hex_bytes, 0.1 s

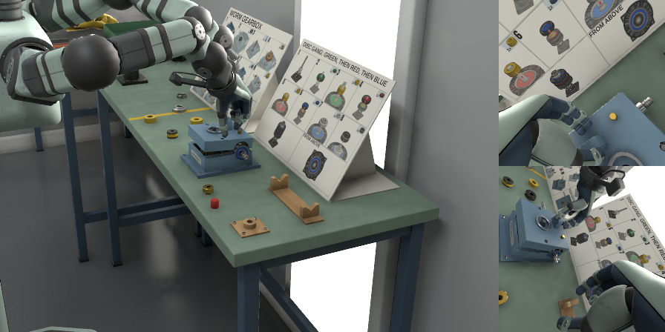R -36 523 1336, 0 100 0, 51 0 86, 20, tips 13 16 105, 13 62 105, 5 37 62, -9 34 55. L -39 588 1559, -30 91 -30, -79 -41 -45, 27, tips 13 -19 105, 20 -58 105, 5 -59 105, -8 -34 55. Base. Camera 695, 0 42 91, 100 -1 0

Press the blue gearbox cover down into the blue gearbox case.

800800800800800800BF2800800800800800800800800800800800800800800800800800800D907F67F07FC800800800800800800800800800800800800
